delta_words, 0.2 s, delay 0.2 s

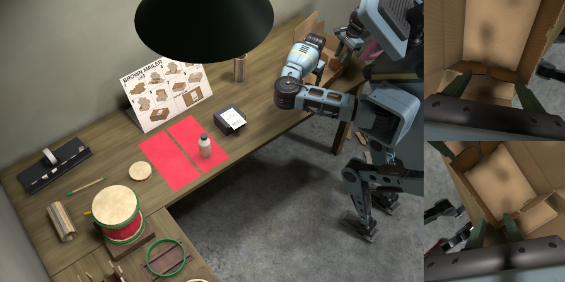R 530 1407 1485, -26 96 -12, -44 0 90, 36. L 379 1446 1392, 1 100 1, 74 0 -67, 88. Base. Camera 1531, -2 81 59, 100 3 0

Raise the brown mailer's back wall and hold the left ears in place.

R right 10 up 19 away 29 tipnear 2 cw 16 tipleft 5 L down 6 tipaway 0 close 1 B500500500
